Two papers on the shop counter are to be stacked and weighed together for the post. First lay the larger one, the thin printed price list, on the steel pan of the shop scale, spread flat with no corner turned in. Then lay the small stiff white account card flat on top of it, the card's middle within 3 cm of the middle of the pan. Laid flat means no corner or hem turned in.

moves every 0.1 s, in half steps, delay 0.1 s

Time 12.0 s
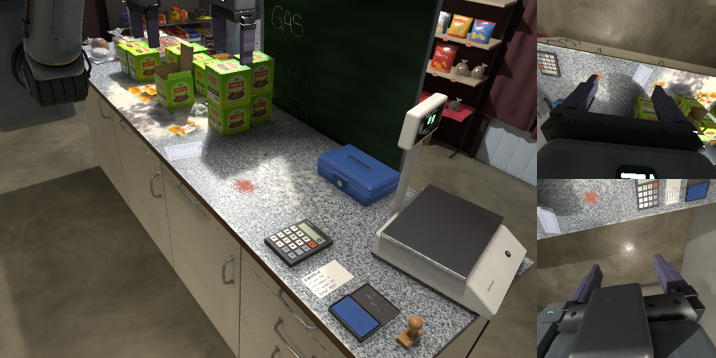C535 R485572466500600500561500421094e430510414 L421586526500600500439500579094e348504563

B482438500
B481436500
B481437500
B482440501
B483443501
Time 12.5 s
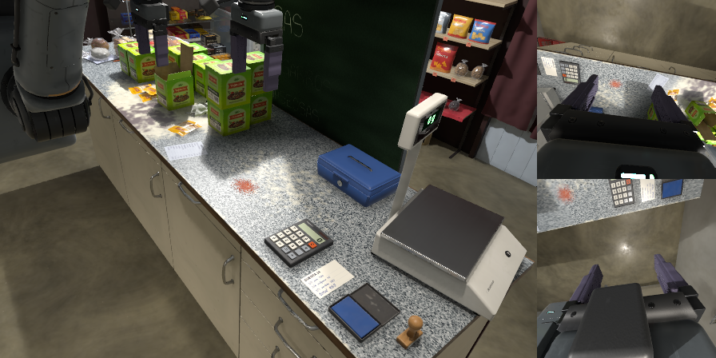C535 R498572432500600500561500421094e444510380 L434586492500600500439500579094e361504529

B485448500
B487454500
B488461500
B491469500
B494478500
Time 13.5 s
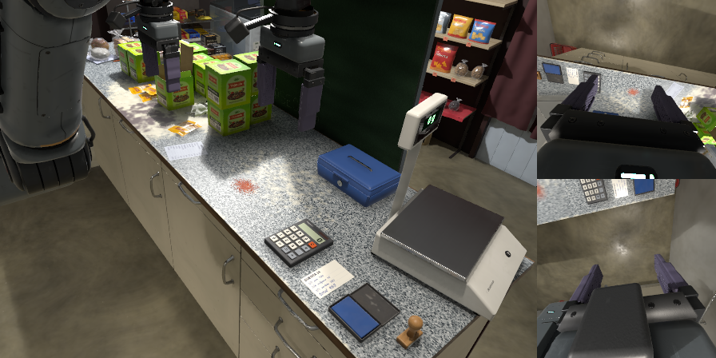C535 R511572400500600500561500421094e456510347 L446586459500600500439500579094e374504495

hold
R505506498501496498460 L499502502495494502460
R509514493503492499460e496504488 L499504504485488506460
R513520488505488498460e493504485 L499506504478482509460
R517524487504484495500 L500506506471478511500
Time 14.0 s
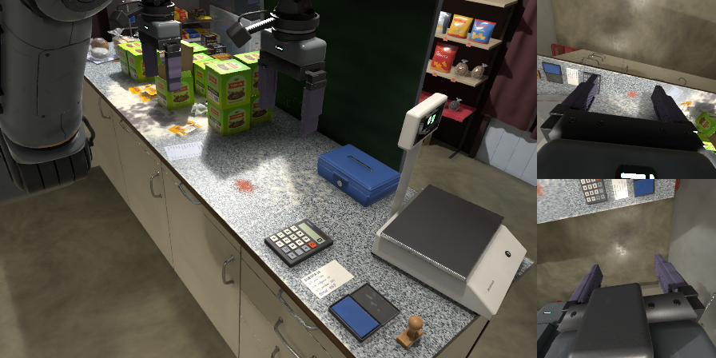C535 R512574399501600501564500423094e456510346 L446586460498600495435503576094e375505499

R522528486506480494500 L500508506463472515500
R523532483506476494460 L501508509458466517460
R529542478507474492460 L501512515459462522460
R536552476510472491460 L503516522458460524460
R538556477510470489461 L507518523459462526460
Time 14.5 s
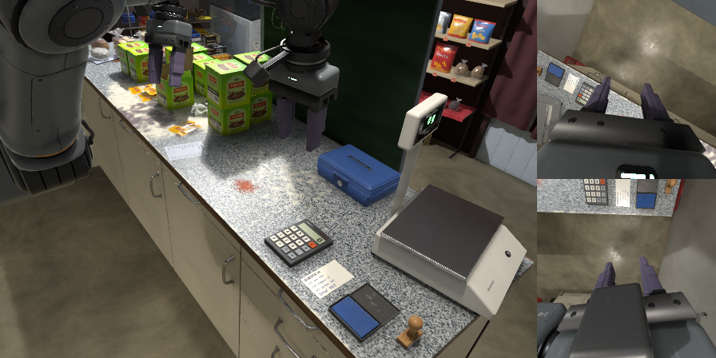C535 R518583394506600507578500438039e458516337 L446588462490591459415513551054e378520525

R537558479511470487500 L508520526459462526460
R538558481512468485500 L509524529461460527465
R539562486510468482500 L510528533462460529500
R537564490510470482500 L513530536464460530500
R534564493510472482500e511552462 L512534538466460531500
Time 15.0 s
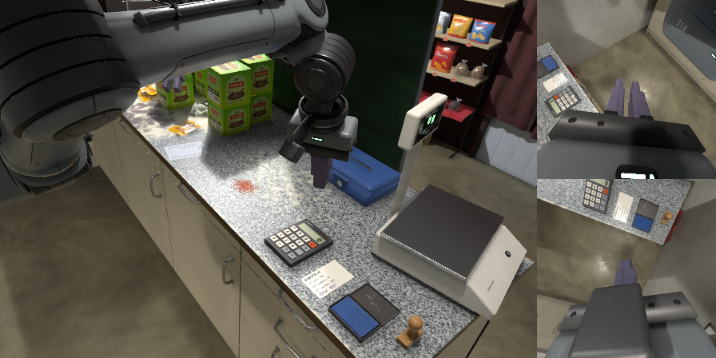C535 R529600389514597521593494464000e463530323 L449595470492565425401500511014e374547547

R535564497511472481500e508552465 L513538543466460531500
R533566503510472478500 L514542545467458533500
R530566506510474478500 L513548547469458534500
R529566508510476478500 L513552549472458533500
R530566512508478477500 L512556551472458533500
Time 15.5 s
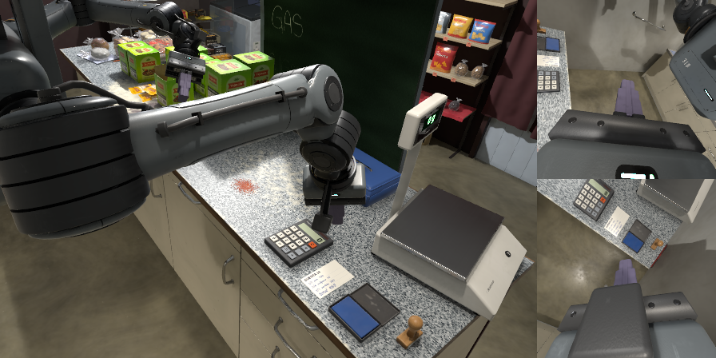C535 R538618389524590536597479489000e466545314 L452606482510538408409467476000e363573558

R528566518508478477500 L511558553473458535500
R524566521506480477500 L510562556475456536500
R524564523507482475500 L509566558476454534500
R521566526505484474500 L506570561476454534500
R520564528502486475500 L503572565477454535500
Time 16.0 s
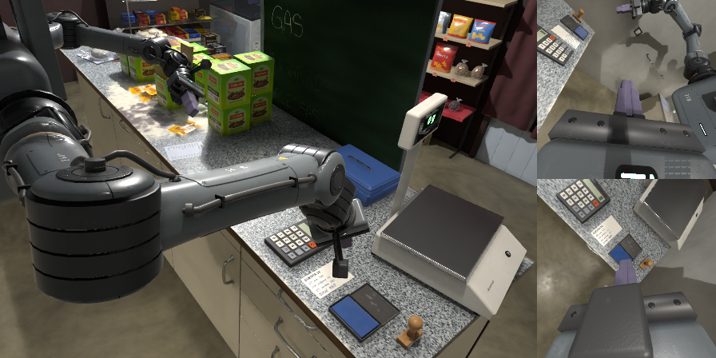C535 R546637394534581548590458507000e470558311 L456623498539523411441432456000e348591559

R519564532502486477500 L502574568480454533500
R515564535502488477500 L499576570480452533500e452518492
R513564536500490477500 L494576572480450533500
R510562537498492476500 L490578577483450532500
R508562539497494478500 L487578580485450531500
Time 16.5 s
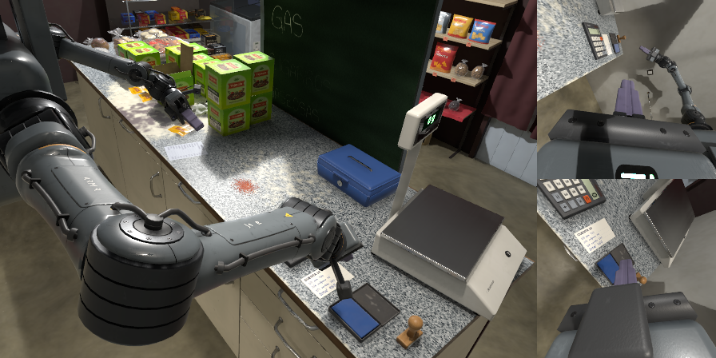C535 R551655403545571554577439517000e477573312 L455644517568524431489411457000e333599557

R505560540496494480500 L482578583485448531500
R501560540493494483500 L474576586486448529500
R500560542491494482500 L469574589486446527500
R496558541489496483500 L464570591489444526500
R493554538488496485500 L458568591491444525500
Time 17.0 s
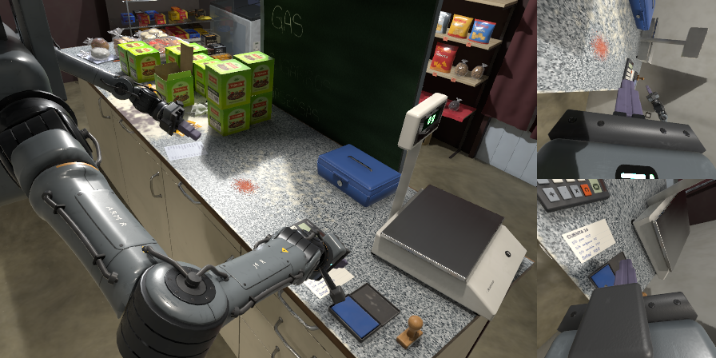C535 R552672415554565553563426526000e481595317 L450666541586539466533408476000e323601554

R491550537489496488500 L454562590492446523500
R490548535489498490500 L452554585495450521500
R490546530488498492500 L447548581496452518500
R491546525490498492500 L445544574497452516500
R496546518494498494500 L448542565499454515500e494496498
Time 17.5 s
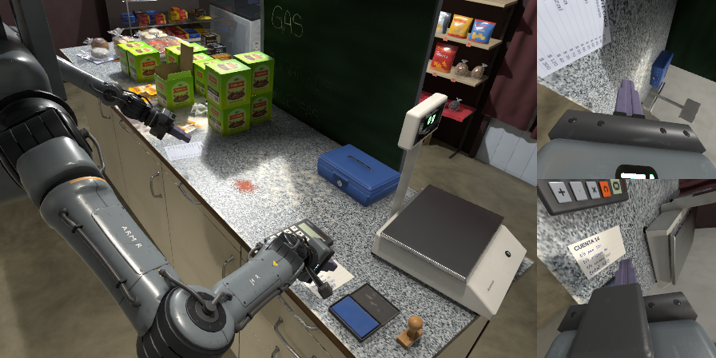C535 R549686425560564548553424536000e481613324 L436682565583556506556417506000e316601551

R497542514 L457540557500460513500
R499536508 L470546543499472510500
R502532505 L482552528500486506500
R504524501 L493546514
R501516503 L500534506
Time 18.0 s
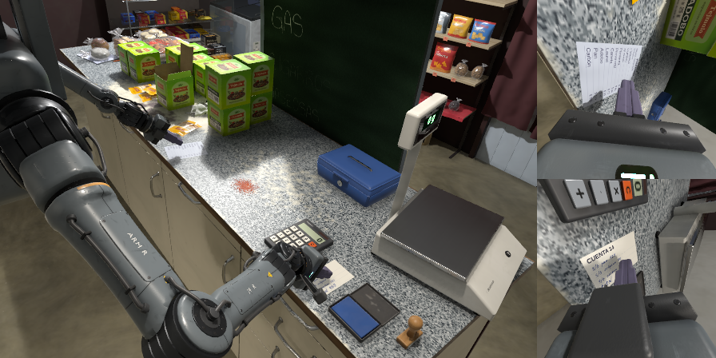C535 R549698428561564547551423539000e480622330 L426695579571564530559423525000e317603551

R500508500 L501518503
hold
L500500500
hold
hold
hold
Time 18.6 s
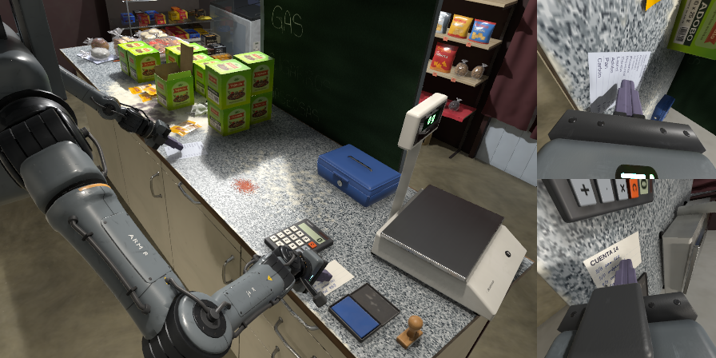C535 R549700428561564547551423539000e480623330 L426700580570564530559424525000e319606551

R500510500 L500508500
R500520500 L498516499
R492520493 L495518496
R481512487 L490514492
R470514477 L480512485
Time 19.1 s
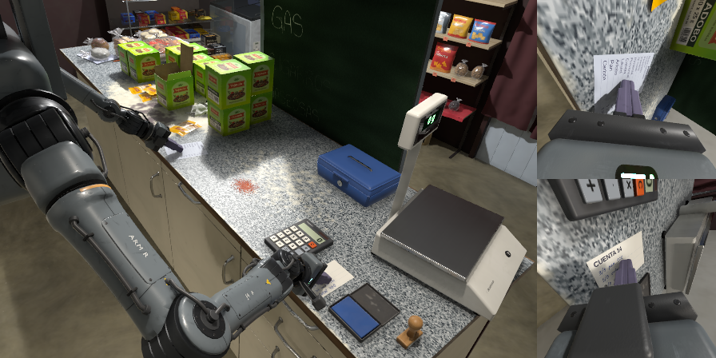C535 R549702428562563547550423538000e479624331 L426702580571564530559423525000e320607551

R462514470 L470512477
R456514468 L466512471
R454514467 L463512472
R454512467 L463512472
R454514467 L465512473
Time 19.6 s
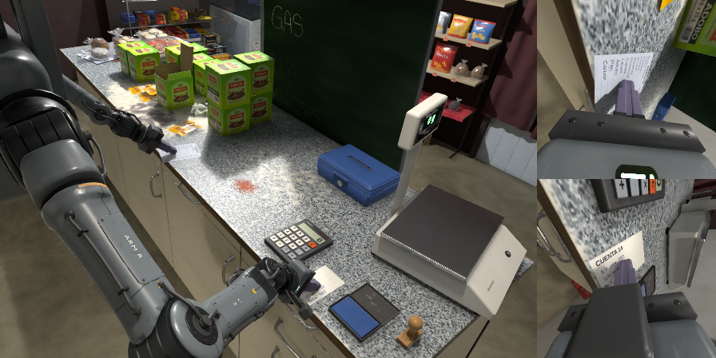C535 R541702422562563547550422538000e477620325 L420702576571563531558422525000e315605550

R459514471 L469512474
R467514474 L473512480
R477514481 L481512487
hold
hold
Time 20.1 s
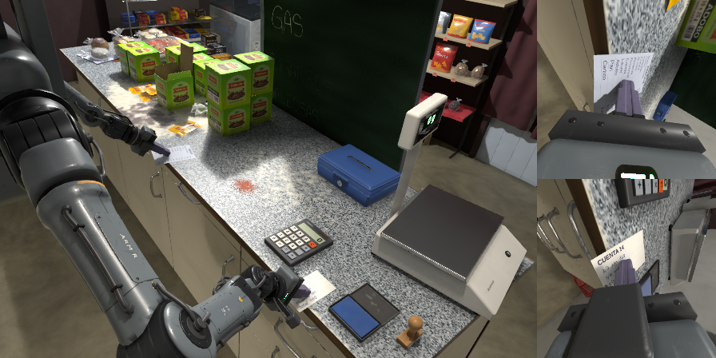C535 R535702417562562548550422538000e475616321 L415702572571563531558422525000e312604549

R486498491 L488496492
R482486490497500503500 L484484490500500500500
R484484490505500493500 L482482492504498489500
R485486488512500483500 L476488490507500479500
R473494480517500481500 L464494483511500474500
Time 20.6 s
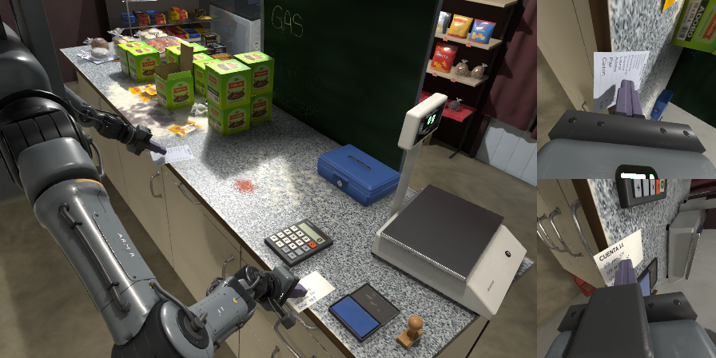C535 R532699415564559549547420536000e475614319 L412699570574559532554419524000e309602548

R468494476519500477500 L457494483514498471500
R469494474520500473500 L457494483515498469500
R471494475520500473528 L459496484513500469528
R473500480520500473500 L467506486513500469500e517554489
R480508485520500473500 L478518490515500469500
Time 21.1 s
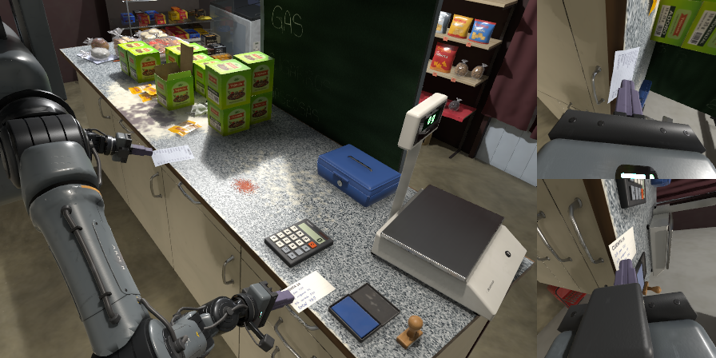C535 R523698408574534557527406521000e468619316 L400698566587532538529405514000e307608545

R488520492519500475500 L493526495515500469500
R497528497519502477500 L501530498512500472500
R505524504515502480500 L514522503509500480500e521572463
R511516510512500485500 L522510510507498486500e511550468
R520506515508500490500 L528504512505498491500e510534478
